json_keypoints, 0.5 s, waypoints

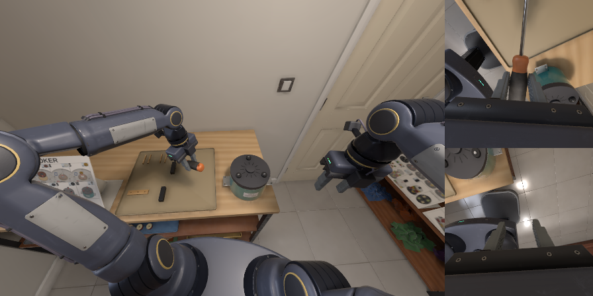R 279 -263 1221, 0 1 -100, 0 -100 -1, 48. L 390 173 1110, -5 -17 -98, 92 -38 2, 32. Base. Camera 51 9 1593, 67 7 -74, 11 -99 0
{"right": {"points": [279.1, -263.9, 1341.2, 279.4, -229.1, 1221.4, 279.1, -297.5, 1221.1]}, "left": {"points": [395.5, 193.9, 1228.3, 414.1, 163.2, 1110.9, 366.1, 183.1, 1109.6]}, "base": [0.0, 0.0, 0.000]}

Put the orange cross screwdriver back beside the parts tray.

{"right": {"points": [278.7, -263.3, 1341.8, 279.1, -228.5, 1222.0, 278.8, -296.9, 1221.6]}, "left": {"points": [368.5, 202.7, 1195.9, 379.9, 184.4, 1075.9, 356.6, 220.7, 1075.9]}, "base": [0.0, -0.2, 0.000]}
